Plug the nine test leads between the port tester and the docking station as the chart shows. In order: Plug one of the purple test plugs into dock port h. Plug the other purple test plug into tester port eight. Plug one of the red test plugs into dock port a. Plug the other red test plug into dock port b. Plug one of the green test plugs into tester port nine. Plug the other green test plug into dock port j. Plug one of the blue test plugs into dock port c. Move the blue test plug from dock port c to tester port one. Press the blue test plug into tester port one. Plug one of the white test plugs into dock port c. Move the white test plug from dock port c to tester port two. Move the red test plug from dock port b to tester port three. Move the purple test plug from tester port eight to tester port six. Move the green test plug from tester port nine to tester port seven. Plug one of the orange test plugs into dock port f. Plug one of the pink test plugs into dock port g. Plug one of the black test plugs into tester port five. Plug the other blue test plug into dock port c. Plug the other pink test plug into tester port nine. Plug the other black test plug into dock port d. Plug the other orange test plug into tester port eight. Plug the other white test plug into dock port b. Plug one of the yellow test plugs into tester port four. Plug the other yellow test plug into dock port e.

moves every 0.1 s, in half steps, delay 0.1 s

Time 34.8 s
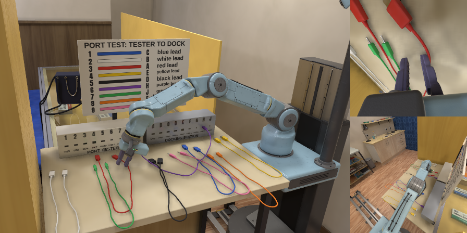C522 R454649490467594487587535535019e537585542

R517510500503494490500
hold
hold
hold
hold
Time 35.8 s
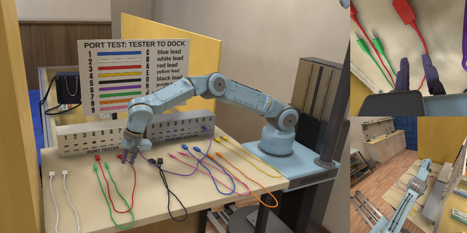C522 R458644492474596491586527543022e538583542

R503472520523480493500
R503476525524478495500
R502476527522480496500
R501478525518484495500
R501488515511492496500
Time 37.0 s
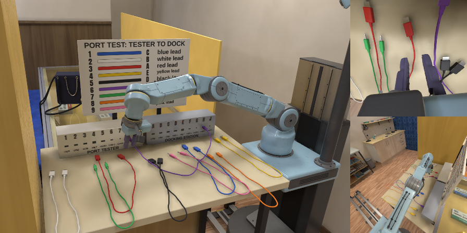C522 R459635499480598509576510564022e539586537

hold
R500500500500500500500
hold
R496502501500500500503
R480512514508496503500
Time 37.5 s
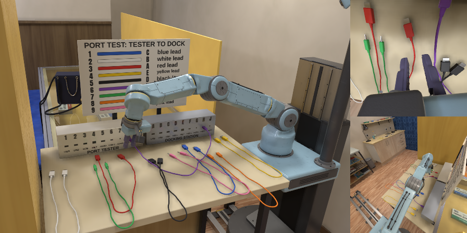C522 R458635500480597509575510565022e539586537

R462530525513494506500
R462550523513494506500
R474560516510494503500
R485554510505496502500
R491538505
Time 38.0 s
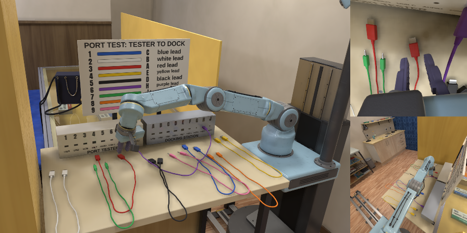C522 R451647505476596516572506569025e535598535

R498518501
R499508498
hold
hold
R500500500500500500475
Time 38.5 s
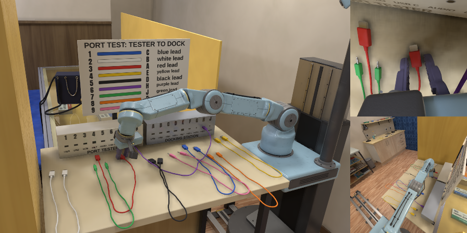C522 R450650505475595516572507569025e535599536

hold
hold
hold
R502496499
R509474495
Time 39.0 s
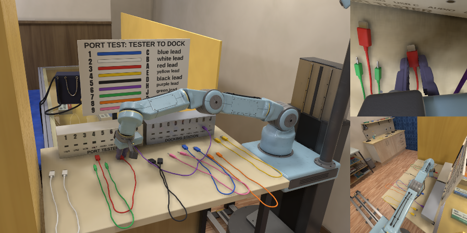C522 R450650505475595516572507569016e535598536

R517446489
R524422484500504500500
R530418482501510497500
R540440483501512497500
R554468484501512497500
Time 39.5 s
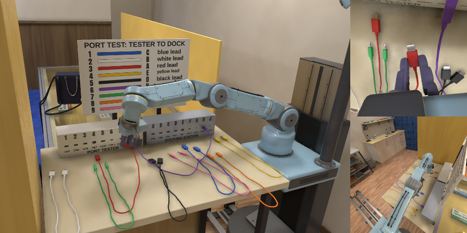C522 R457633501477596518575506565016e540588533

R564482493501514497500e534416521
R574492498501516497500e538416526
R578496509501518497500
R574500536501520497500
R560506569501522497500
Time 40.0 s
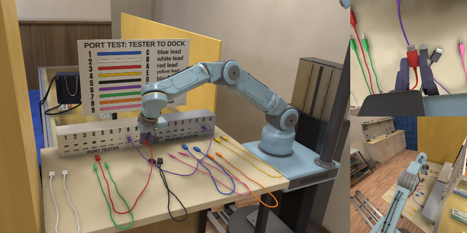C522 R477630503481595523585504553016e550565540

R545514590500520496500
R533520592502518495500
R514530582501514497500
R499536565501508497500
R490528547e487504528
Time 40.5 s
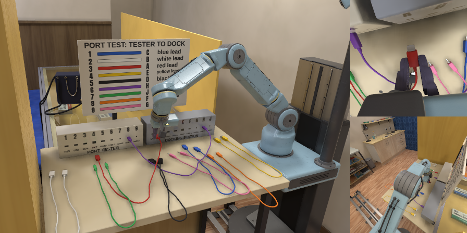C522 R484637526487596526592502540016e554556552

R489516534
R494506517
R498504505
hold
hold
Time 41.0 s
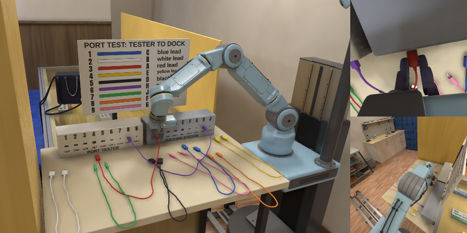C522 R482639530487596527592501540016e552556555

hold
R499498503501500502500
R496496506
R495498508
R495500510
R496500512
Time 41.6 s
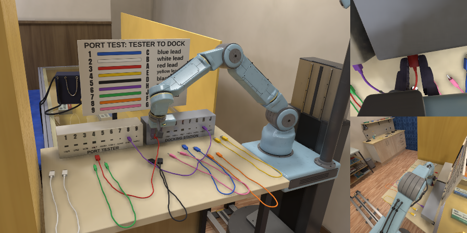C522 R481639532487595527592502540016e552556556

R493500515
R492500518
R491500521501500502500
R493500520
R494500513
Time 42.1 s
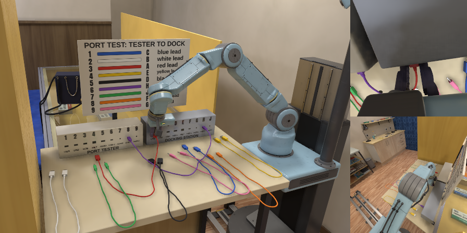C522 R480639533486596525592502540016e552556558

R498500505
R500500500
R501500497
hold
hold
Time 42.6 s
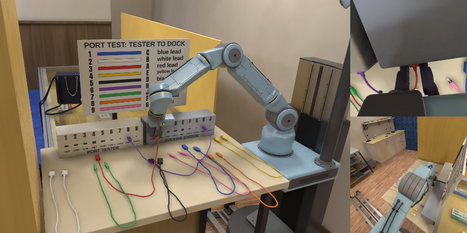C522 R480639533486595527592502540016e552556557

hold
hold
R501498497
hold
hold
R501498497500500500515
R501498497500500500506
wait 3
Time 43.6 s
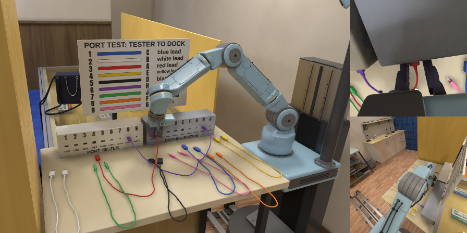C522 R481639533486595527592502540022e552556556

R499498498
R499488492
R503472484498500501500
R497464469494500507500
R476468449489500515500
R459478436483500522500
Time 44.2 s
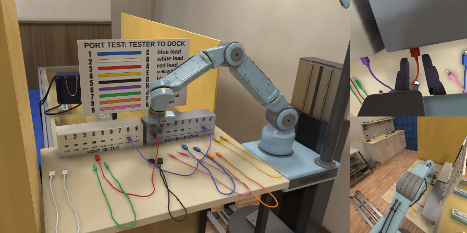C522 R480633528483596523591507540022e554555554

R454486440479500525500
R452488448478500526500
R452490452478500527500e490510502
R452496458478502527500
R447496462476500528500
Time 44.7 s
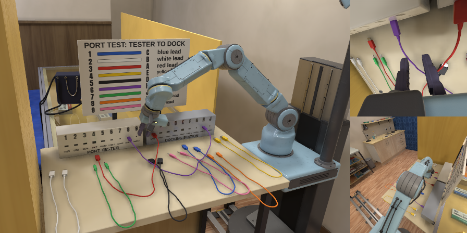C522 R467629512461592505587535535022e552558553

R446500465478500527500
R444504470478500527500
R440506471478500527500
R438504472479500525500
R444506472483500522500
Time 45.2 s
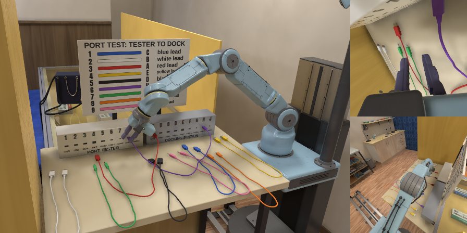C522 R452630503440579488575561524022e547564551

R453508477487500516500
R466506485492500512500
R485502495
R497498499
hold
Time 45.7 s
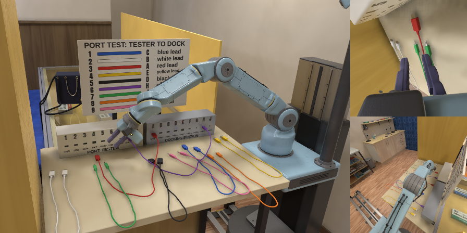C522 R443631499432571482568571519022e545569548

hold
hold
hold
R499502503
hold
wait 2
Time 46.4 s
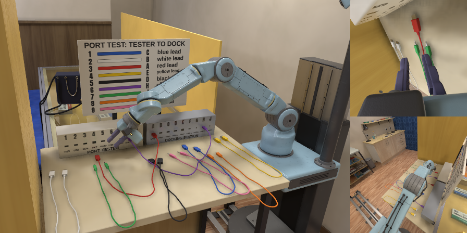C522 R443631499432571482568571519022e545569548

R485514484
R468528465
R456540452
R454540451498500501500
R459538454
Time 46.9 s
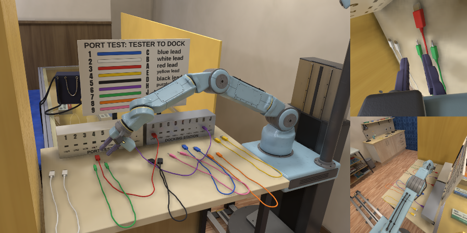C522 R434639490432571482569570518022e538585541

R467534463500500500500
R479530478
R493528492
R508516499500498500500
R522510500501498497500
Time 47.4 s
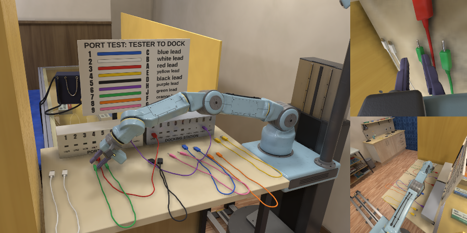C522 R431646485432571481569570519022e535598536

R536506504503496490500
R550508507506494481500e502460523
R554510507508492471500
R557512504511492468500
R558512501513490465500
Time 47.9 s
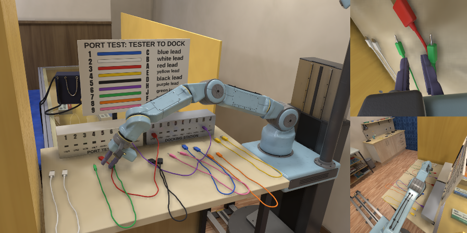C522 R443647486448583483579555527020e536589540

R556512502511490466500
R550512502508490471500
R548510503508492476500
R539510502506496483500
R530508501504496488500
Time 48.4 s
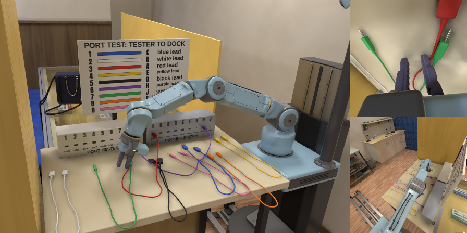C522 R456649487470595487587533537020e537587541

R517506500502498493500
hold
hold
hold
R503482503504498499500
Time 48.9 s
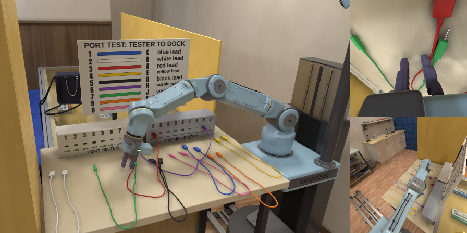C522 R458649488473596488588529538020e537586541

R507458508508494499500
R505450513513488499500
R503460518520482497500
R500472523524478495500
R500474523524478495500
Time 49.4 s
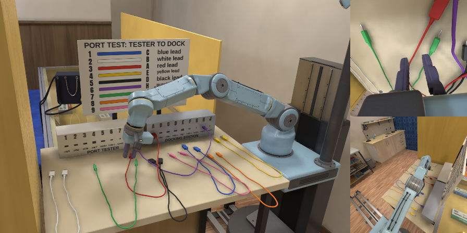C522 R460639492477597498582520554022e539584538

R499476526522480496500
R501478525518484495500
R502486516510490498500
hold
R500500500502500499500
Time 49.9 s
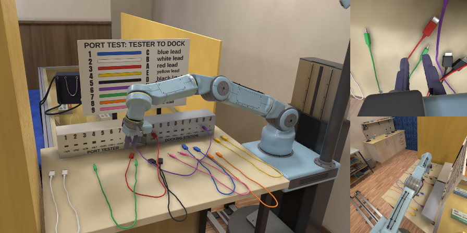C522 R460635496479597508575511565022e540585536

hold
hold
R500502504499514503500
R501500508499530503500
R504498509499534503500
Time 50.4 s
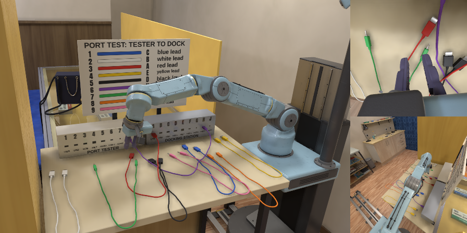C522 R460635497479597510581512557022e540585535

R503498507498534505500
R503498507498534505500
R503498507499534503500
R504500509499534503500
R504498509498534505500
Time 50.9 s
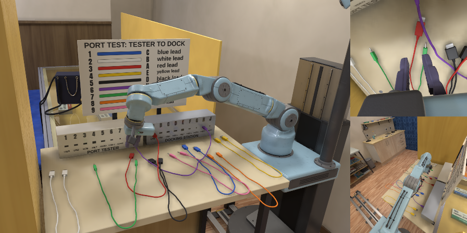C522 R461634500480597516595515527022e541585534

R505498509498532505500
R505498509499530503500
R502500506498520501500
R501500502
R500500500500500500500
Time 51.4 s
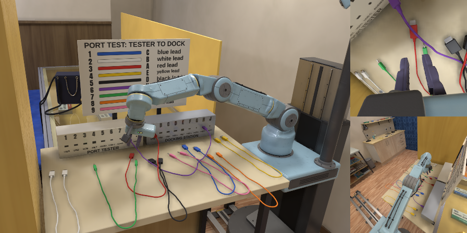C522 R461634501481596518598518506022e541584534

R500500500
R496504501500500500503
R483514511499504498500
R470526518496510495500
R475544518495510493500
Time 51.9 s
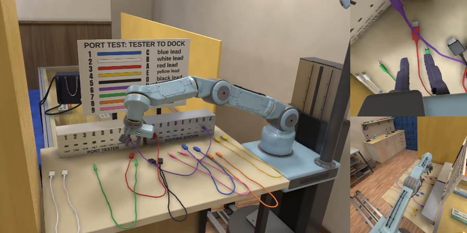C522 R458637503484597518599516502025e538592533

R487552516498508494500
R496546512500504496500
R499536509500502496500
R511520517503502492500
R518508525505502490500
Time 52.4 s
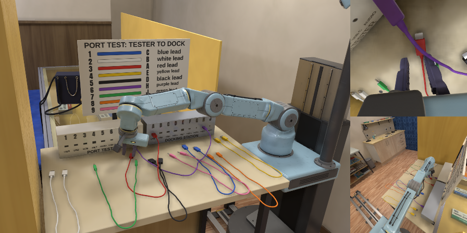C522 R457648507490598519599511498025e535599534

R516506520503502492500
R505512507
R500512500
R500510500
R500506500
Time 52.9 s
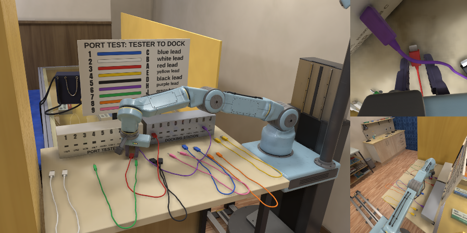C522 R459650510493598520600507497025e535597536

R500506500
hold
R500502500
hold
hold
R500502500500500500475
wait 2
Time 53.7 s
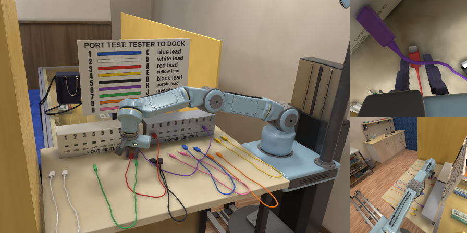C522 R459651510494598520600507497018e535597536

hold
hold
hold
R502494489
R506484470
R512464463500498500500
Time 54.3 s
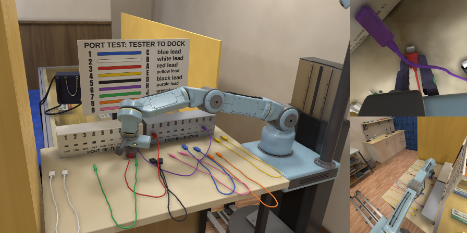C522 R459650508494598520600507497016e536599534

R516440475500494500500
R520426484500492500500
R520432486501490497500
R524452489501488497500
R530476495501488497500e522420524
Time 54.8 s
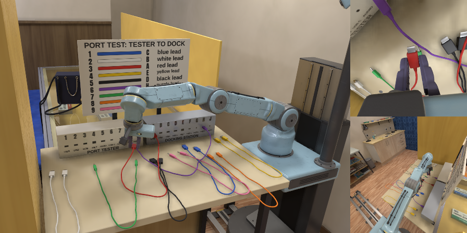C522 R464634502493598520600506504017e540591531

R536486499499490498500
R535494495499490498500
R539494500499488498500
R547496510499486498500
R558498519501486497500
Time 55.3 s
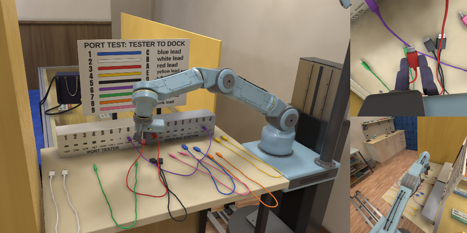C522 R474631502492598519599505516016e547571539

R562498528501484497500
R560502550501480497500
R552508576500478496500
R542514589500480496500
R529522587500482496500e520464565
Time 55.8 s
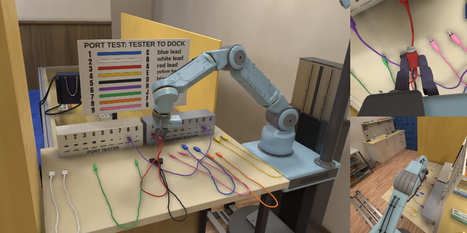C522 R489632516490598518594503533016e557553554

R511530575501488497500e505484554
R497534559500494500500
R490528542
R491514531
R493506515
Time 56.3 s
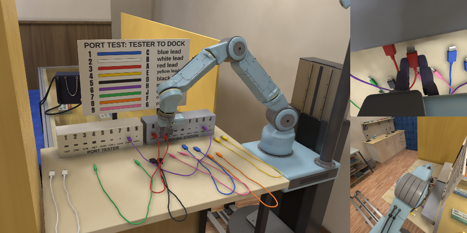C522 R490639532490598517591502540016e556551563

hold
hold
hold
hold
R499498503496498495500
R498496505493498492500
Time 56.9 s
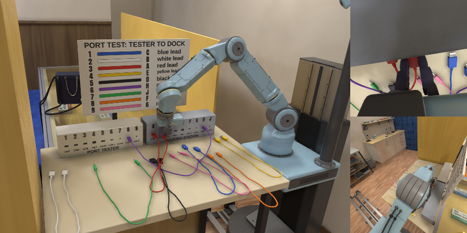C522 R490639533490598517591502540016e556551564

R498498505
R499500503
R498502505
R495502510
R494500513
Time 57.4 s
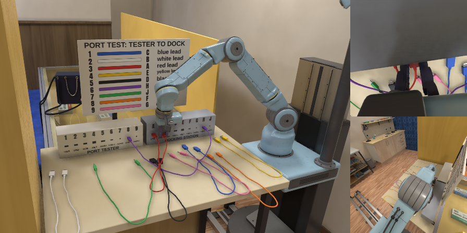C522 R489639535493599514591500541016e555552566

R493500515
R492500518
R493500520
R494500517
hold
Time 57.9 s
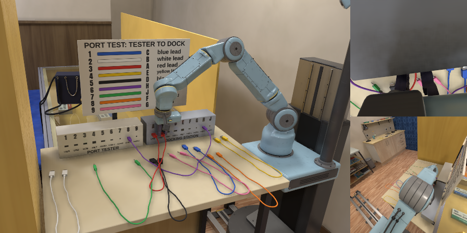C522 R488639537494599513591500541016e555552567

R498500505
R500500500
R501500497
hold
hold
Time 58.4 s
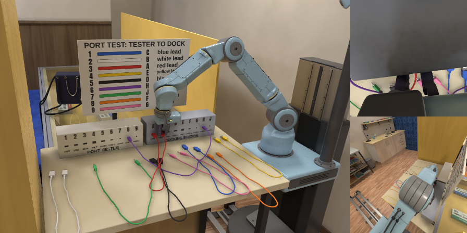C522 R488639537493599514591500541016e555552566

hold
hold
R501498497
hold
hold
R500498496499500498514
R500498496499500498506
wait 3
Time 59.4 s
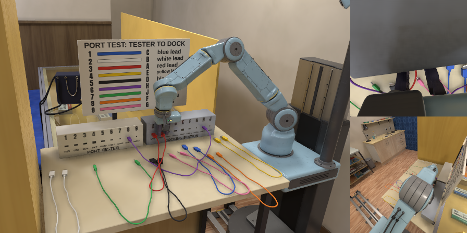C522 R488639536494599514591500541022e555552566

R497498499
R498486494
R503470486
R495464465501500502500
R476474436
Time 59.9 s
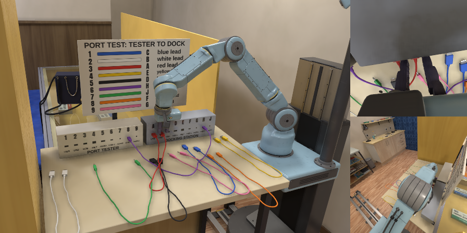C522 R488633532493599514591500541022e556551564

R461488414501500502500
R458494407501500504500
R459500402501500504500
R460504400502500506500
R464508405
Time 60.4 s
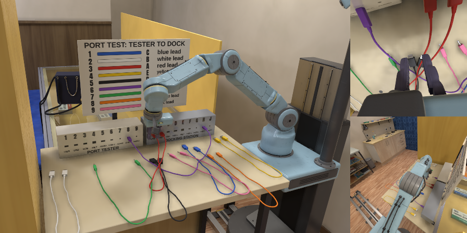C522 R477632507491598516591502541022e548566545

R469506418501500504500
R469508430
R476506443501500502500
R482506453501500502500
R491504476
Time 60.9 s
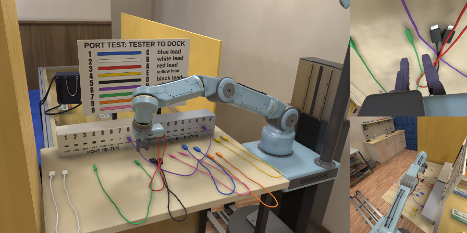C522 R471634489489598517591503541022e543588527

R495502493
R498498501
hold
R500502504500498500493
R495518526502486499500
